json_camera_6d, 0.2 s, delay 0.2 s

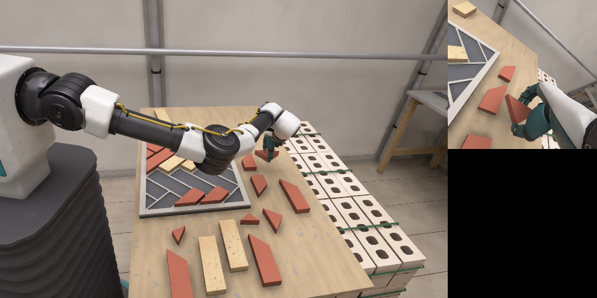R 169 17 1125, -8 80 60, -1 -60 80, 44, tips 15 15 124, 24 74 125, 7 74 125, -10 42 57, -22 41 51. Base. Camera 1616, 8 -82 -57
{"arm": {"position": [0.169, 0.017, 1.125], "rotation": [-0.997, -0.057, -0.051, -0.006, -0.602, 0.798], "gripper": 0.044, "thumb": [0.015, 0.015, 0.124], "index": [0.024, 0.074, 0.125], "middle": [0.007, 0.074, 0.125], "ring": [-0.010, 0.042, 0.057], "little": [-0.022, 0.041, 0.051]}, "base": [0.000, 0.000, 0.000]}

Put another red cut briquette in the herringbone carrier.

{"arm": {"position": [0.126, 0.016, 1.116], "rotation": [-0.945, 0.115, -0.306, -0.307, -0.627, 0.716], "gripper": 0.029, "thumb": [0.016, 0.023, 0.124], "index": [0.024, 0.069, 0.125], "middle": [0.006, 0.069, 0.124], "ring": [-0.010, 0.042, 0.057], "little": [-0.021, 0.041, 0.052]}, "base": [0.000, 0.000, 0.000]}
